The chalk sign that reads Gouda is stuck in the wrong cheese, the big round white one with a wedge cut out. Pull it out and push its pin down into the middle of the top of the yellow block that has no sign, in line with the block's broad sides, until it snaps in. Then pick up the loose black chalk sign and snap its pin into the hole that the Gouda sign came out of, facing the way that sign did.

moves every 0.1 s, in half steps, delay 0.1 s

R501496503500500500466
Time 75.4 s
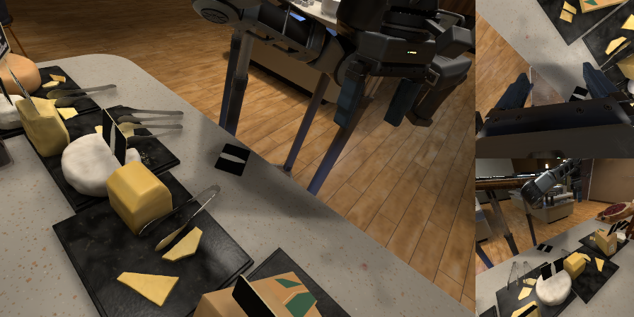C542 R566558340505598483404501474094e498533404

R496498505500504500500
R490500506502512501500
R475502510504526500500
R459504516509542500500e491500527
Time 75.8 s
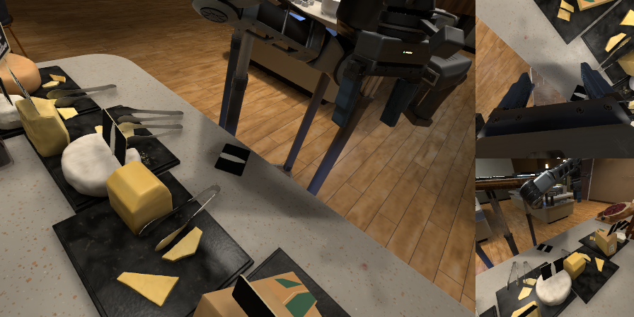C542 R564559340504598483402501479083e498533405

R438510521510560503500e489498541
R421514526511570505500e490500548
R407514530510576507500e490498557
R400516531511578510500e491500556
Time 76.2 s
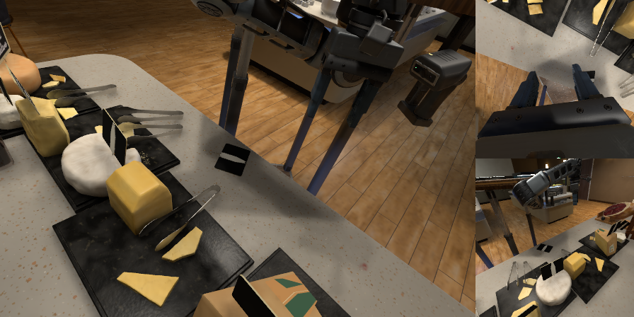C542 R550562344497599490403499524060e496532413

R397518534509580513500e495494556
R397520534507580517500e494498553
R396520536504580520500
R399522533501576521500e497502543
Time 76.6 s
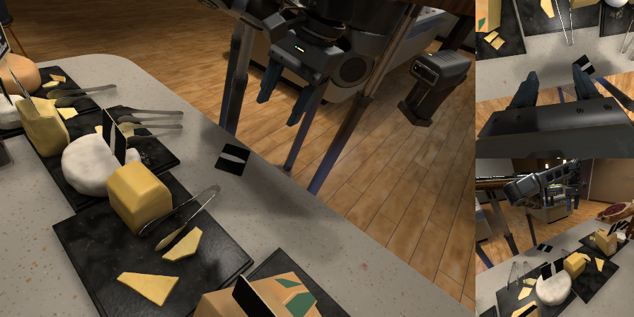C542 R531566350486599500428490568060e495532425

R397522534500578522500e499502539
R397522532498578523500e500498536
R398524535496576527500
R398526535494574530500e498508526
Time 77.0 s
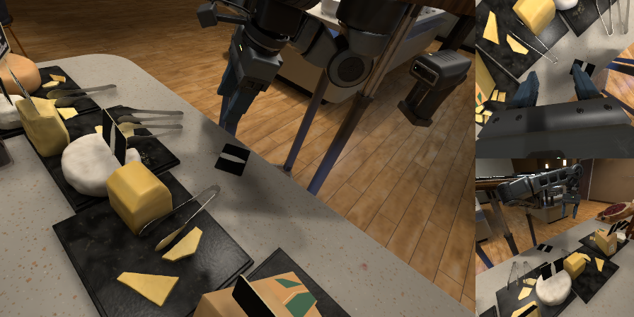C542 R506572358474596513485483597060e494532434

R401528534490572533500
R402528532488572534500e503494521
R402532532485572535500e504490520
R406536532483568534500e499504515
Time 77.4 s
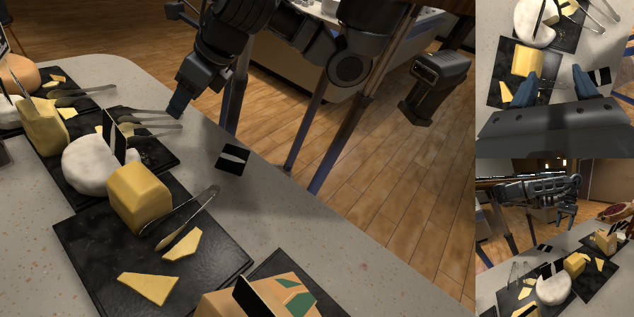C542 R484578364462589524541493591060e494533439

R412544530483558530500e500506513
R420546528485546526500e503496512
R438544523489532519500e500502509
R455540518492518512500e496516509
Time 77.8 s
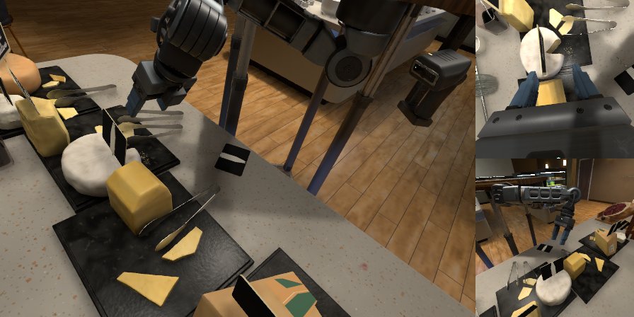C542 R466588370456584531572513568060e494533442

R472534513e495520506
R487524509499502502500
R496510505
hold
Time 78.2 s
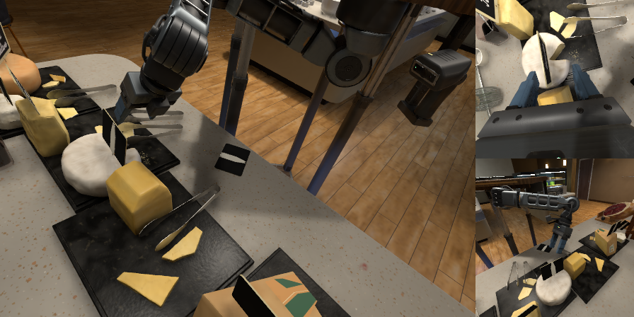C542 R461595373455583531575517563060e494536444

R502496501
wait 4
R505494504
R505492504
hold
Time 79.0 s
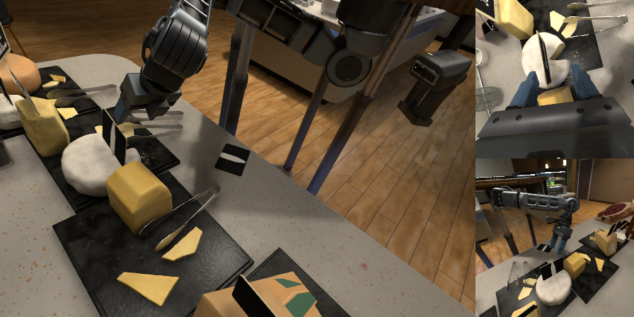C542 R460595372455583531575517563060e493536444

hold
hold
R495498497
R483502494500498500464
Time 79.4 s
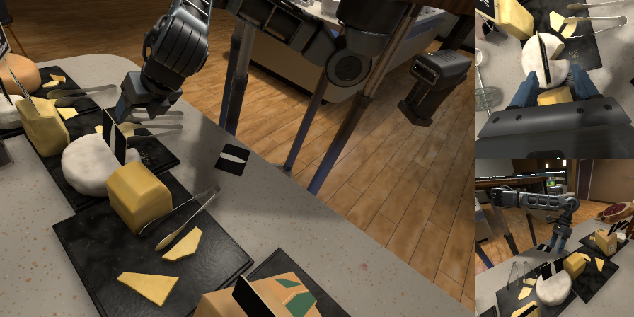C542 R461595373455583531575517563060e494536444

R470514494
R459530498
R456544508
R459552516
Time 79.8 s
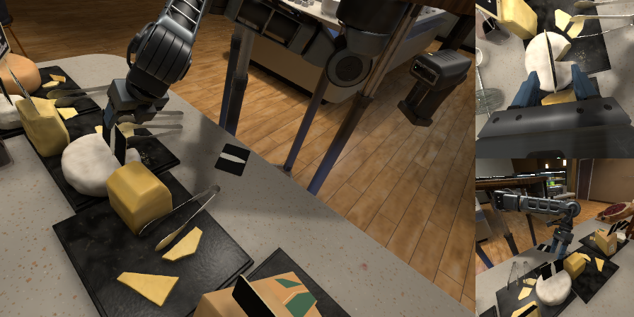C542 R453600371455583531575517564052e492539442

R465554521e495528511
R472548520
R480536519
R488522512
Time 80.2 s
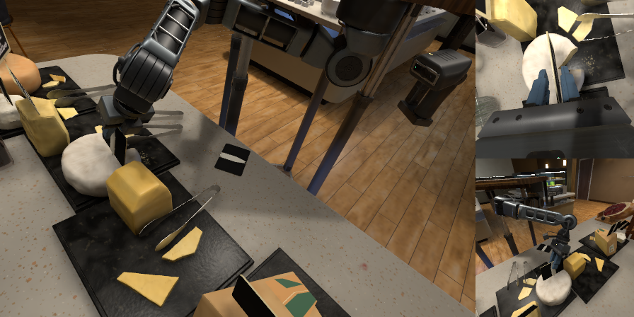C542 R446611375455583531575517564024e491546443

R494508508
hold
hold
R504496502500500500476
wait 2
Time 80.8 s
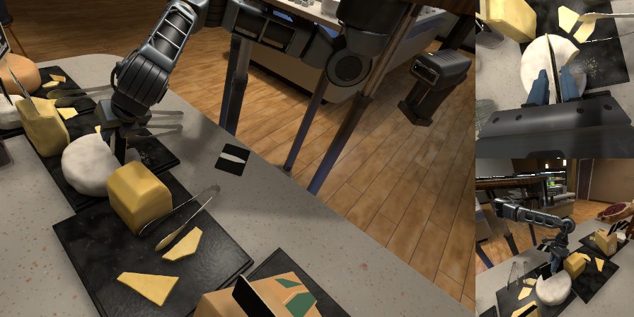C542 R445614376454583531575517564024e491548444

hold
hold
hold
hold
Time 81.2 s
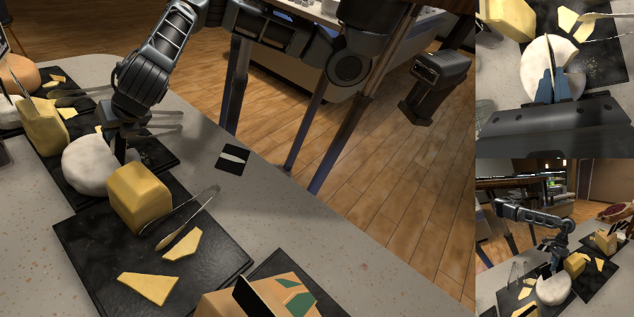C542 R445614376454583531575517564007e491548444

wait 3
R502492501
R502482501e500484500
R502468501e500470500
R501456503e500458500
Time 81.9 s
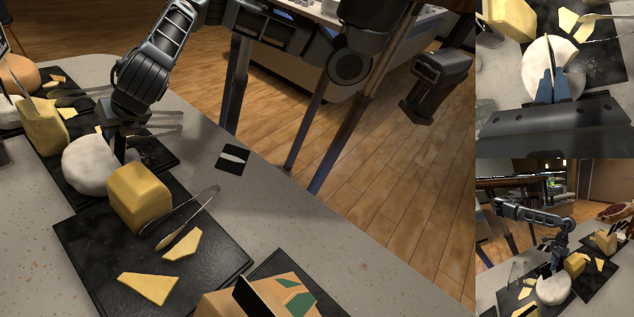C542 R445612376454583531575517564007e491547444

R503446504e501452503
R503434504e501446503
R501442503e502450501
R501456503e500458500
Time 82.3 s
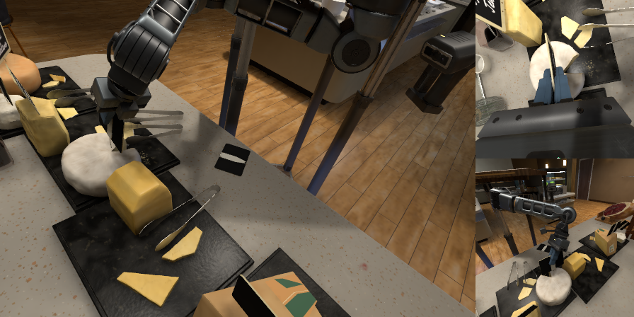C542 R445600376454583531575517564008e491537444

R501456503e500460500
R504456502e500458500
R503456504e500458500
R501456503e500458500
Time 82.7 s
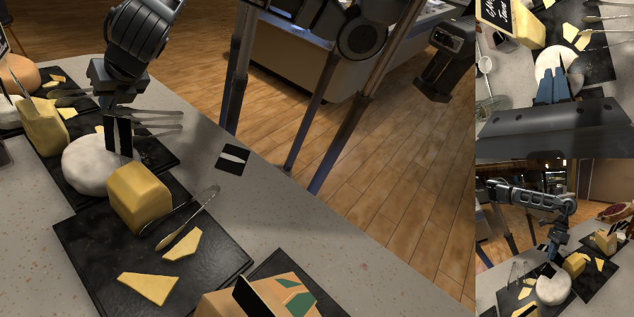C542 R445592376454583531575517564001e491528444

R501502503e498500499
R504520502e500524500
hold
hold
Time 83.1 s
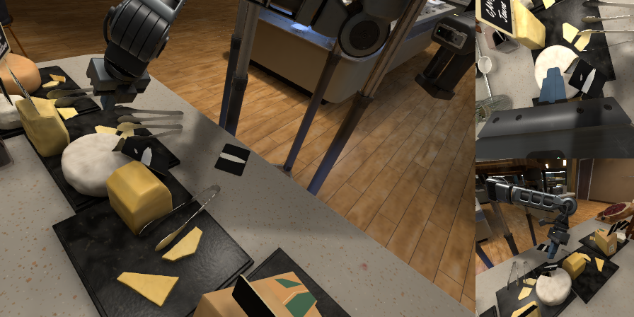C542 R445592376454583531575517564000e491527444

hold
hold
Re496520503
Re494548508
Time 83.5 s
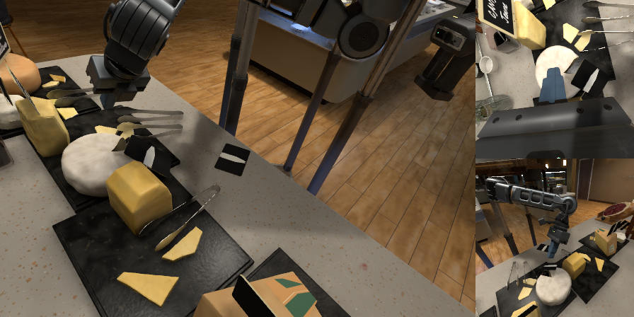C542 R445592376454583531575517564000e491526444

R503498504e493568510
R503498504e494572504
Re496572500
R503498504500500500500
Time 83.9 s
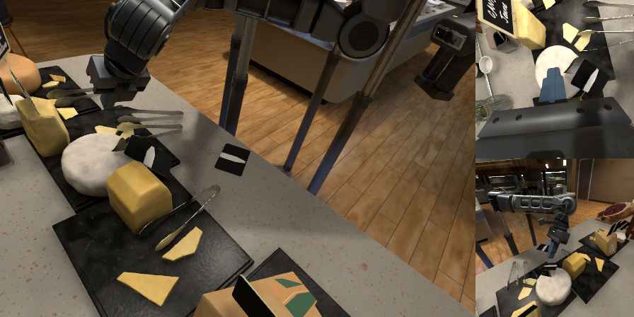C542 R445591376454583531575517564000e490538446

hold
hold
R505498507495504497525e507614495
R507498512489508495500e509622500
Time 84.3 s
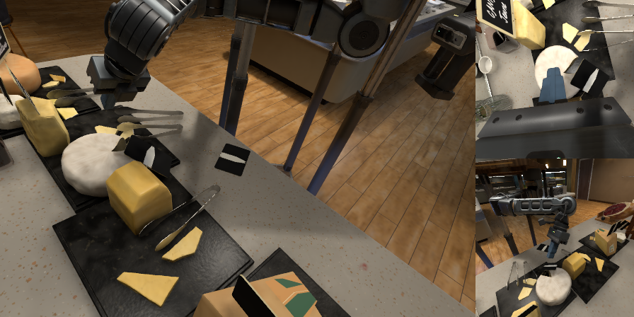C542 R445592376454583531575517564000e490544446

R513506524476516490500e514588522
R515500529466522488500e515544543
R521508535457528479500
R524510538451530472500
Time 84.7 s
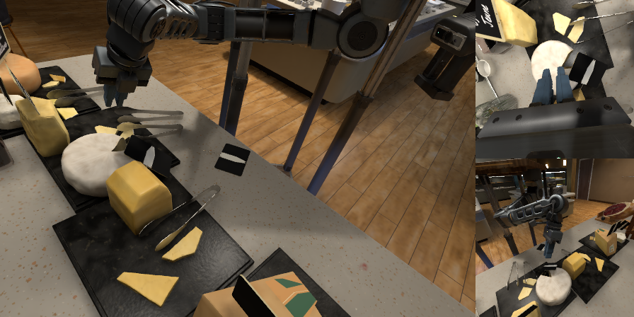C542 R447593380465592519584522550016e492563451

R524514543450532465500
R521516544452532461500
R517520542454532458500
R516524539456532454500e536562531
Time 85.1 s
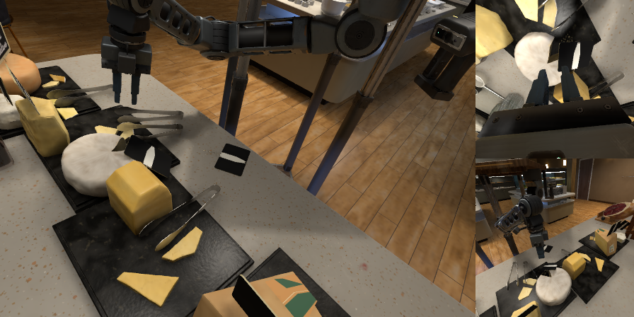C542 R451596388491599489597511522025e499577461

R514528536461532452500e533554523
R513528533465532449500e530550512
R508532529466530446500e526544506
R505534527467528444500e519526511
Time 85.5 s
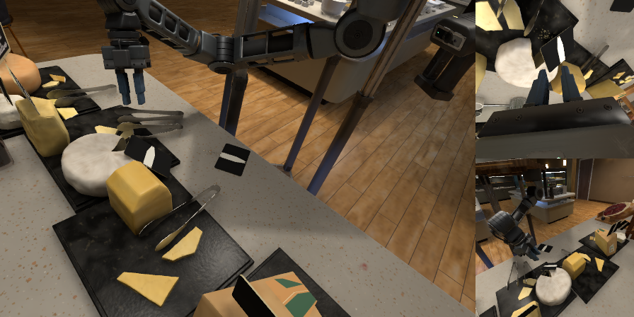C542 R454602394517592464598483503025e506590466

R501536521473524442500e512510512
R499536515477522442500e504500506
R496540509483520447500e496492503
R493538505488516456500e493484501
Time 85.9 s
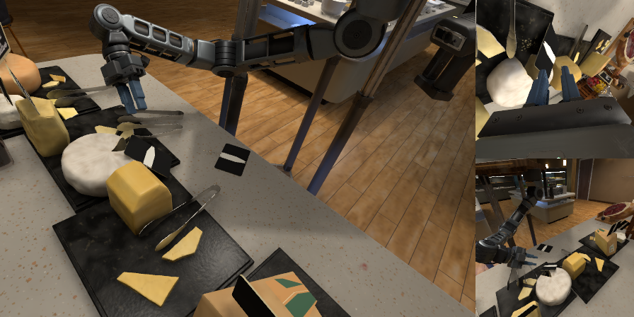C542 R454611399545566440579439492025e508593467

R492536503494512471500e489482499
R494528499496506485500e490484497
R496520500499502493500
R496510498
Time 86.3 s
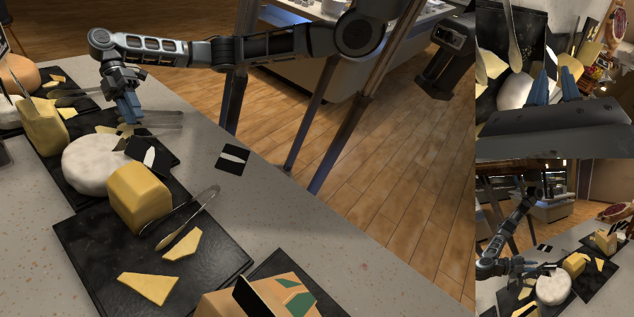C542 R452619399552554434565424490025e507590467

hold
R502498501
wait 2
R502502501500502500500
R503508499
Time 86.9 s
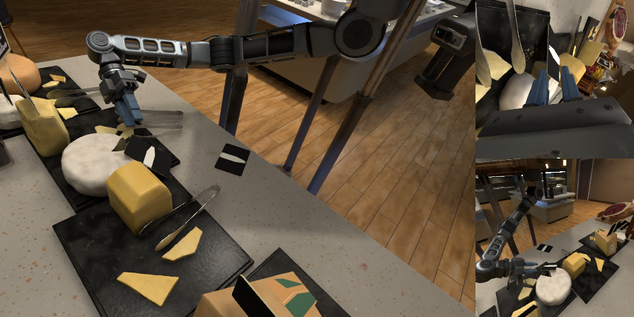C542 R451620399553554434565424490025e506589466

R505516494502502501500
R508522488
R512526484
R517526479
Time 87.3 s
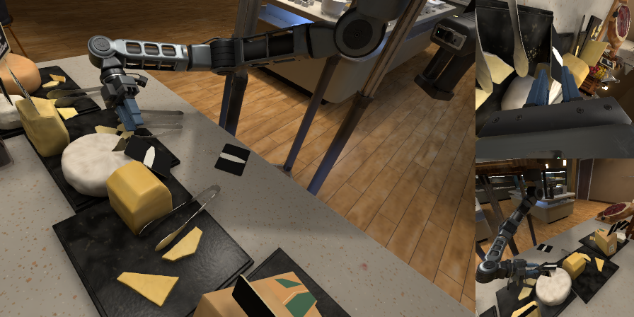C542 R452624397552554434565425488025e507592466

R520524477
R522518477
R522516477
R521512479e511514505
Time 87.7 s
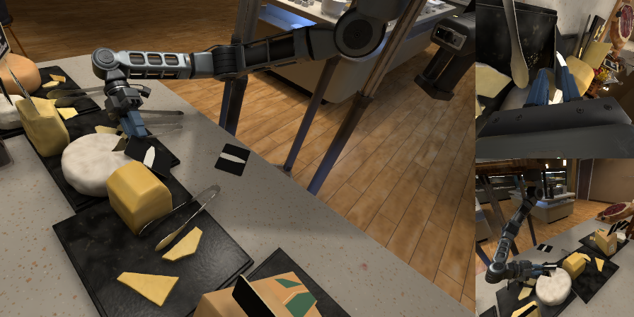C542 R456630392552554434565425488025e509596464

R517508484
R511504492
hold
R504498502
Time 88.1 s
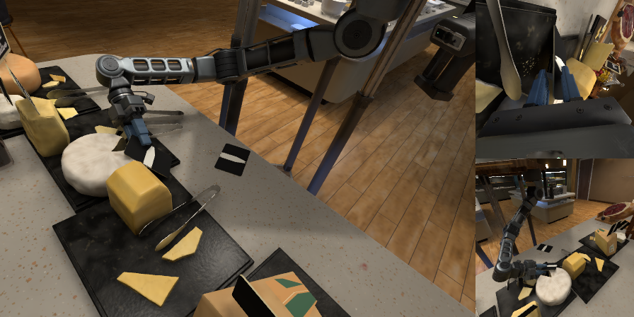C542 R459632388552554434565425488025e511599465

R502496501502502501475
R502496501
R501496503500500500500
hold
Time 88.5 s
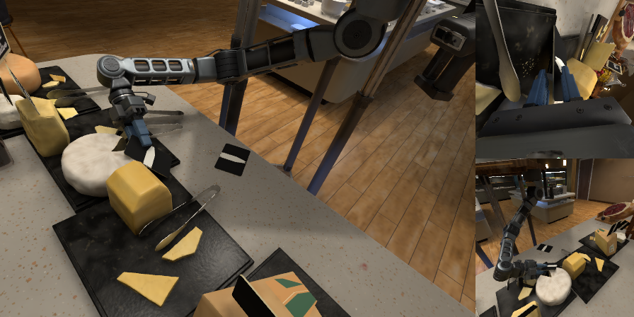C542 R459632388551555434565425487025e511599465

hold
hold
hold
hold
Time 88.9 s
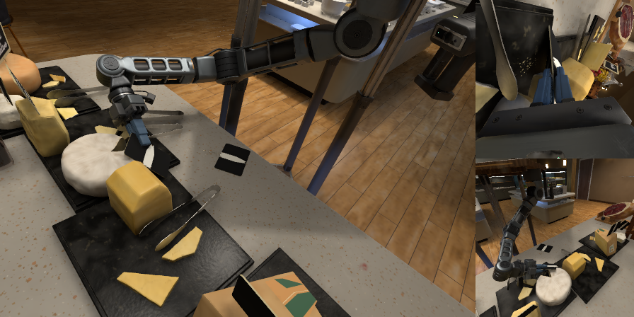C542 R459631388552553433564424490009e511598465

hold
hold
Re506508501
R499510502e511518492
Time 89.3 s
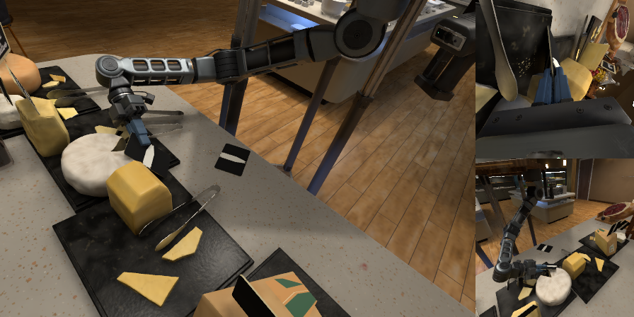C542 R460631388554551433563423491008e511599464

Re514526485
Re514530480
Re512528479
R499508502e511522486
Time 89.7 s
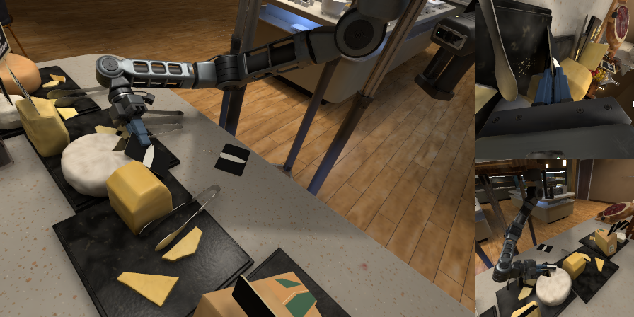C542 R460631388553551433563423491008e512603460

R500502504e506510501
R500492509e503500512
R498476517e500494518
R498460521e498488521
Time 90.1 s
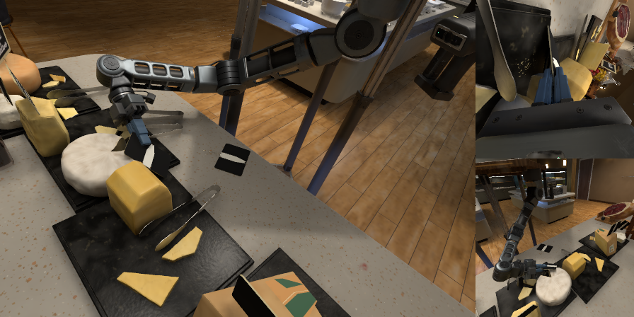C542 R460630388553552433563423490008e513605459

R501450525
R503446526
R501450525
R502456523
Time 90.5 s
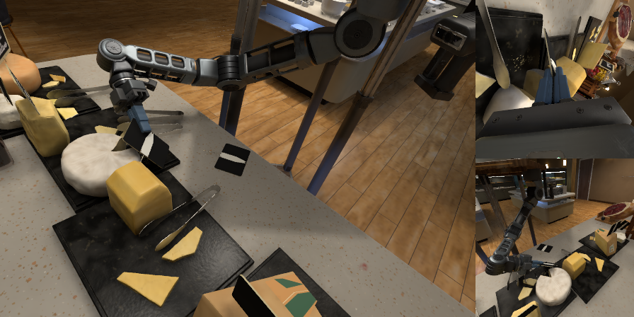C542 R459621393551555434565425487006e513602463

R503468517e497498501
R502480510
hold
hold
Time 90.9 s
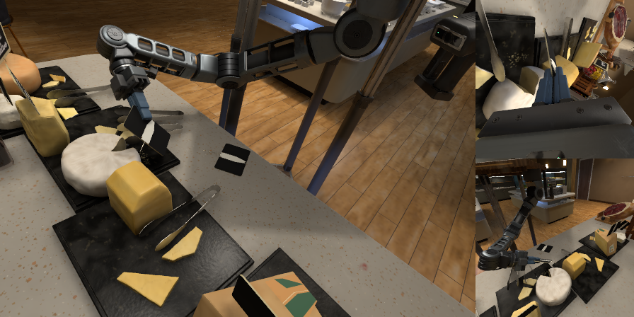C542 R459615396551555434565425487006e513601464

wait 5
R502496501
R502484501e500486500
R502468501e500470500
R501452503e498456499
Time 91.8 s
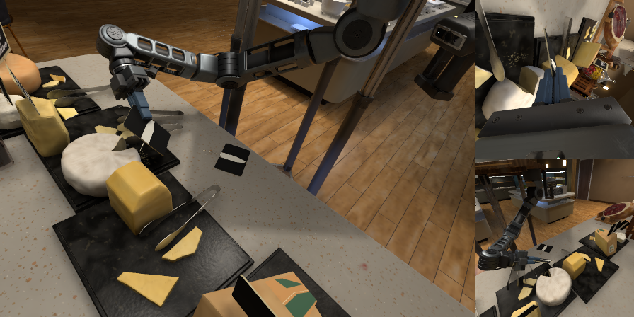C542 R459614396551555434564425487006e513601464

R503444504e497452501
R503444504e497452501
R502448501e498454499
R502452501e498456499
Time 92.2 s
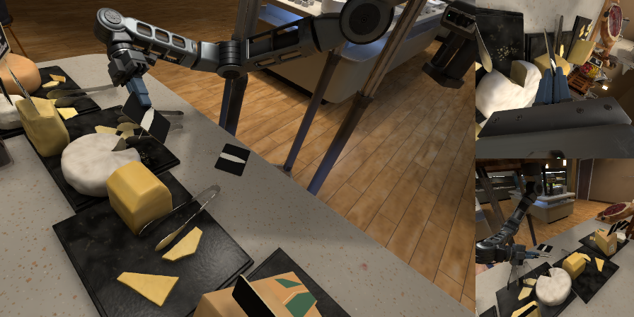C542 R459603397551555434565425487006e512591465

R502454501e500458500
R503456504e500458500
R501468503e503460499
R501482503
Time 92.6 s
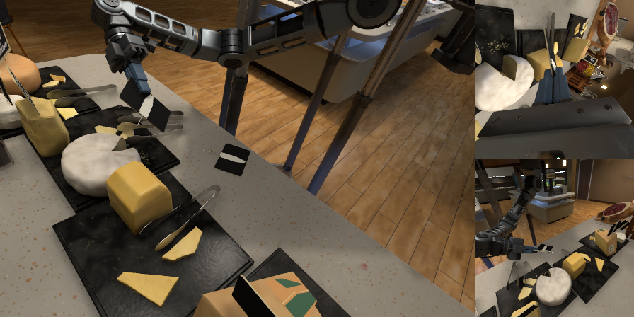C542 R459594396551555434565425487006e512582464

hold
hold
hold
hold
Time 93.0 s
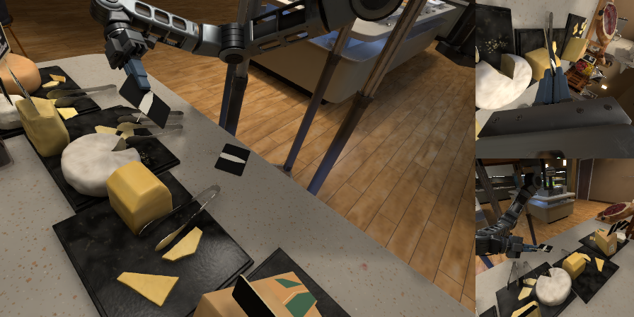C542 R459592396551555434565425487006e513579464

R504490500504504495500
R505484498511510487500
R506476492522522477500
R506468483531530468500
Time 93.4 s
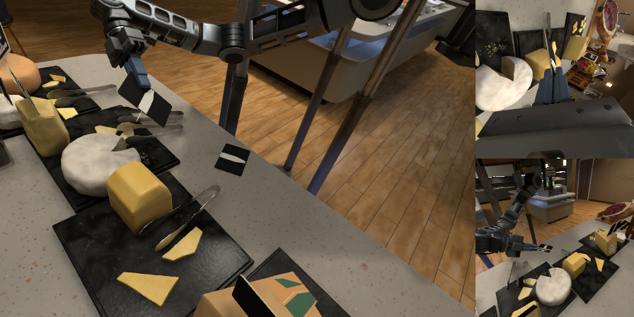C542 R460591396551555434561423482006e512579465

R510464469536538462500e492486503
R511466459537540460500e489478508
R511470450539544461500e484464519
R512474448539544461500e481458520
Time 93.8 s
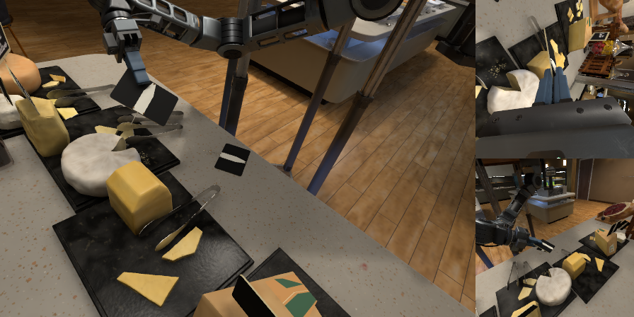C542 R461585390548559435532419450006e511576465

R512480448537546460500e484470506
R511486445537546460500e485480490
R510490443537548460500e484484483
R509492444536548462500
